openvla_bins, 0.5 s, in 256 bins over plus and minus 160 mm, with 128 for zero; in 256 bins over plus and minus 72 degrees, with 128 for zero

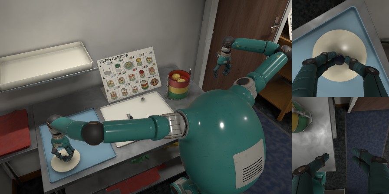R 500 -151 1503, 1 76 64, 91 -28 32, 56, tips 0 -37 146, 12 36 147, -12 36 147. L -430 320 1187, 0 86 51, -100 -4 7, 19, tips 0 18 144, 12 -18 145, -12 -20 146. Base. Camera 1844, -1 -76 -65

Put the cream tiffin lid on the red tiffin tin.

128 128 128 128 128 128 115 128 128 128 128 128 128 128 128 128 175 84 140 130 148 141 10 128 128 128 128 128 128 128 128 129 128 128 128
